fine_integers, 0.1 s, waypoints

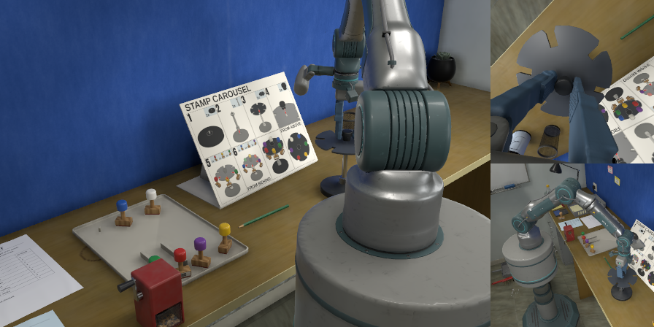R 527 -388 173, 0 2 -100, 75 66 1, 27. Base. Camera -465 636 755, 74 -52 -43, -58 -81 -1
52673,-38801,17343,-12883,-28531,-200,2726,0,0,0

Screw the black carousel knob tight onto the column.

52975,-39754,17343,-22365,-21951,131,118,58,47,0
